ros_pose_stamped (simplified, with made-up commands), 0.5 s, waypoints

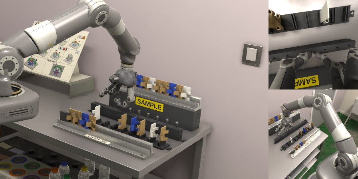R 729 123 87, 0 7 -100, -3 100 7, 9, tips 0 -17 176, 30 119 162, 0 15 178, -30 122 160. Base. Camera -623 -1369 775, 66 69 -29, 74 -67 8
pose: {position: {x: 0.7287, y: 0.1227, z: 0.0870}, orientation: {x: -0.017, y: 0.999, z: 0.037, w: 0.001}}
gripper: {position: 0.0093}
thumb: {thumb_x: 0.0000, thumb_y: -0.0172, thumb_z: 0.1758}
index: {index_x: 0.0303, index_y: 0.1188, index_z: 0.1621}
middle: {middle_x: 0.0000, middle_y: 0.0154, middle_z: 0.1785}
ring: {ring_x: -0.0303, ring_y: 0.1216, ring_z: 0.1598}
base: {forward: 0.0000, left: 0.0000, turn_left: 0.000}

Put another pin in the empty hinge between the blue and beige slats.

pose: {position: {x: 0.7190, y: 0.1201, z: 0.1394}, orientation: {x: -0.013, y: 0.999, z: 0.037, w: 0.002}}
gripper: {position: 0.0000}
thumb: {thumb_x: 0.0000, thumb_y: -0.0089, thumb_z: 0.1727}
index: {index_x: 0.0303, index_y: 0.1103, index_z: 0.1685}
middle: {middle_x: 0.0000, middle_y: 0.0010, middle_z: 0.1722}
ring: {ring_x: -0.0303, ring_y: 0.1102, ring_z: 0.1680}
